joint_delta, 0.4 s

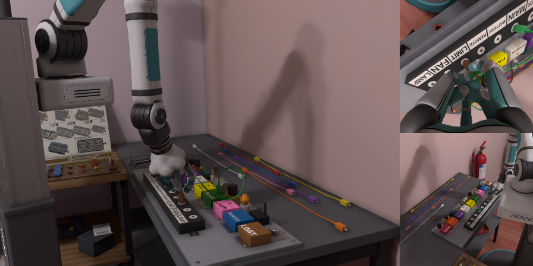R joints 70 48 132 -95 -26 31, 269 -265 88, 39 18 -90, 92 -15 37, 20, tips 0 11 131, 20 -7 147, -13 -18 86, -12 16 146, 14 8 112. Torso joints 866. Base. Camera -225 -1129 445, 54 82 -19, 83 -56 -4

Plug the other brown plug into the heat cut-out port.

R393346587661550561504t500507492i500499500m501502507r500500500l506498491 B500500500
